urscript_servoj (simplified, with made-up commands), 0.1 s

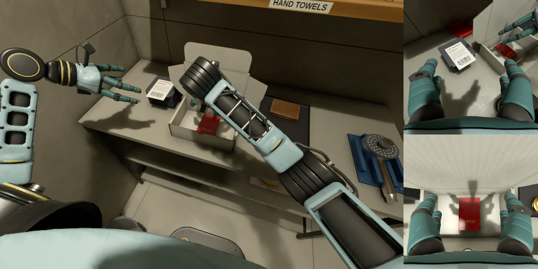R joints 58 -11 -58 82 14 -104 154, 529 101 116, 57 -2 -82, -4 -100 -1, 112, tips 19 -66 131, 19 66 131, -19 66 131, -19 -66 131. L joints -3 47 35 117 87 -83 60, 473 369 180, 65 -50 -57, -61 -79 0, 112, tips 19 66 131, 19 -66 131, -19 -66 131, -19 66 131. Torso joints 594. Base. Head 16 54. Camera 123 23 505, 56 16 -81, 27 -96 0
right: servoj([1.0133, -0.1956, -1.0208, 1.4344, 0.2375, -1.8187, 2.6806])
right: rq_move(0)
right: set_thumb([0.019, -0.066, 0.131])
right: set_index([0.019, 0.066, 0.131])
right: set_middle([-0.019, 0.066, 0.131])
right: set_ring([-0.019, -0.066, 0.131])
left: servoj([-0.0594, 0.8231, 0.6082, 2.0362, 1.5108, -1.4413, 1.0498])
left: rq_move(0)
left: set_thumb([0.019, 0.066, 0.131])
left: set_index([0.019, -0.066, 0.131])
left: set_middle([-0.019, -0.066, 0.131])
left: set_ring([-0.019, 0.066, 0.131])
set_torso([0.594])
set_base([0.000, 0.000, 0.0000])
set_head([0.2774, 0.9421])

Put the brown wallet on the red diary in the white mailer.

right: servoj([0.9752, -0.0599, -0.9753, 1.6400, 0.2538, -1.8821, 2.6390])
left: servoj([-0.0587, 0.8240, 0.6071, 2.0378, 1.5098, -1.4410, 1.0521])
